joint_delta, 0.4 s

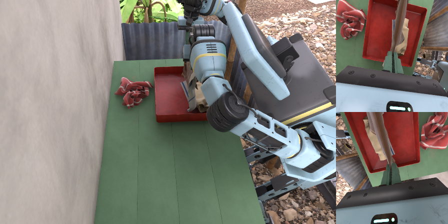R joints 154 72 -83 108 -64 111 -46, 423 -370 245, 7 15 -99, 100 0 7, 3. L joints 151 -5 -80 78 113 -82 -3, 421 -177 258, 5 -35 -94, -100 1 -6, 3. Torso joints 287. Base. Camera 583 736 974, -4 -68 -73, -100 6 0

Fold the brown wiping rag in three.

R475468491459458480476497 L481499484459488507452497 B500500500
